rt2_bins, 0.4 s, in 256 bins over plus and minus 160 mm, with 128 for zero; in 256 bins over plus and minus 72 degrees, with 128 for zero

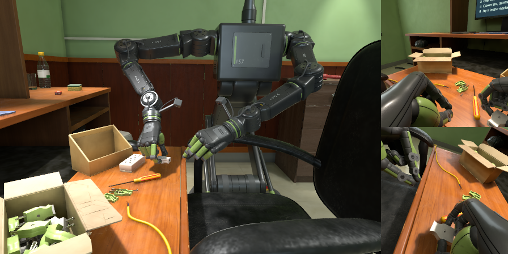R 413 -363 36, 7 30 -95, 96 -27 -1, 13, tips 18 27 107, 18 65 108, 6 45 64, -10 42 57, -22 42 52. L 495 -282 90, -14 -67 -73, -80 51 -31, 0, tips 14 -37 124, 18 -48 125, 6 -44 68, -10 -41 61, -21 -40 55. Camera 1155 -299 342, -97 4 -24, 4 100 1

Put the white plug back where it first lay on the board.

0 160 99 132 127 128 101 255 128 128 128 128 128 128 128 128 128 128 128 128 128 128 128 128 128 128 128 128 128 255 128 128 128 128 128 128 128 128 128 128 128 128 128 128 128
